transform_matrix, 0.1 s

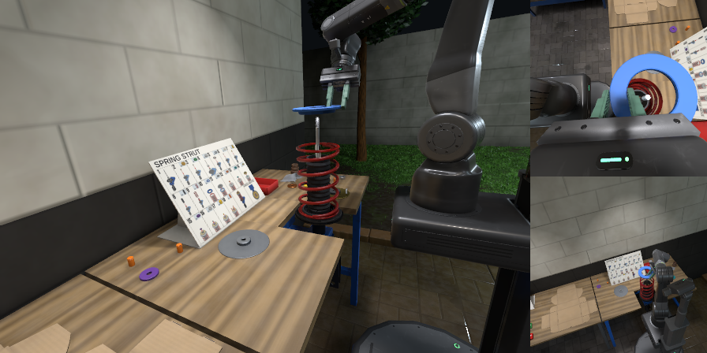R 344 -30 383, -1 57 -82, 100 1 0, 32. Base. Camera 165 751 418, 47 -83 -30, -88 -47 -8
matrix: -0.006 1.000 -0.009 0.344 0.819 0.011 0.574 -0.030 0.574 -0.004 -0.819 0.383; gripper: 0.032
base: 0.000 0.000 0.000

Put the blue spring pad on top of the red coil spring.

matrix: -0.008 1.000 -0.007 0.345 0.818 0.011 0.575 -0.032 0.575 -0.002 -0.818 0.374; gripper: 0.000
